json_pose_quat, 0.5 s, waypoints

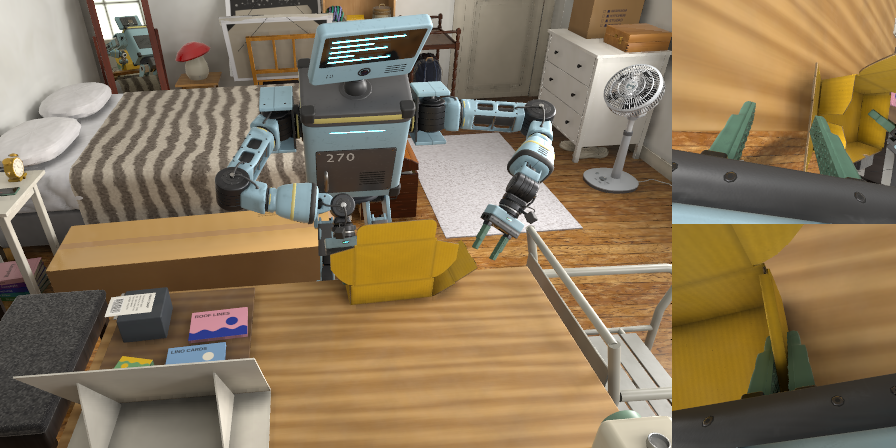R 522 -65 842, 56 2 -83, 5 -100 1, 9. L 485 331 887, 44 -57 -70, -6 -79 60, 57. Base. Camera 1683 -152 1767, -84 4 -54, 7 100 -3
{"right": {"position": [0.522, -0.065, 0.842], "rotation": [0.005, -0.956, -0.025, -0.292], "gripper": 0.009}, "left": {"position": [0.485, 0.331, 0.887], "rotation": [0.318, 0.921, 0.043, 0.222], "gripper": 0.057}, "base": [0.000, 0.000, 0.000]}

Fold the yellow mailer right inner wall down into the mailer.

{"right": {"position": [0.522, -0.065, 0.841], "rotation": [0.002, -0.956, -0.024, -0.291], "gripper": 0.006}, "left": {"position": [0.497, 0.304, 0.856], "rotation": [0.359, 0.894, 0.128, 0.235]}}
